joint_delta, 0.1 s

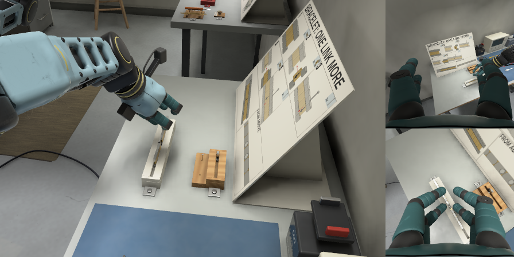R joints 126 17 -117 108 -90 38 -41, 484 75 97, 42 43 -80, 72 -69 0, 12, tips 19 -14 131, 19 14 131, -19 14 131, -19 -14 131. L joints 16 75 50 126 105 -80 94, 386 309 393, 84 -46 -30, -51 -85 -15, 112, tips 19 66 131, 19 -66 131, -19 -66 131, -19 66 131. Torso joints 592. Base. Camera 461 -543 527, 11 79 -60, 99 -11 3

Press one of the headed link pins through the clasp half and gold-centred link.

R458567506520516425329501t500501500i500500500m500500500r500500500 L500501500500500500500500 B500500500
